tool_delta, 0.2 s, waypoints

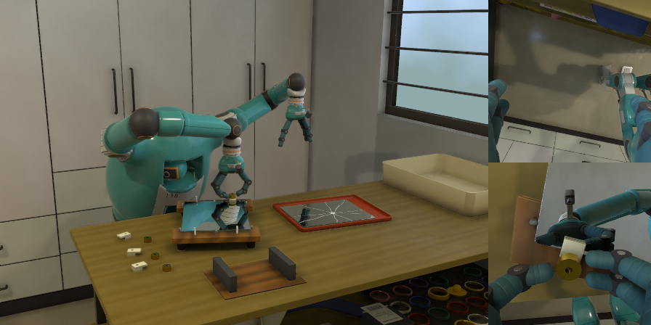R -42 578 1733, 0 100 0, -93 0 -38, 30, tips 0 -24 130, 12 23 131, -12 23 131. L 203 469 2120, 0 100 1, -79 0 -61, 126, tips 0 75 145, 12 -74 147, -12 -74 147. Base. Camera 640, 0 26 97, 100 0 0

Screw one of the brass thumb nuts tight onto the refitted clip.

R500500501500500444500t500500500i500501500m500500500 L500500500 B500500500
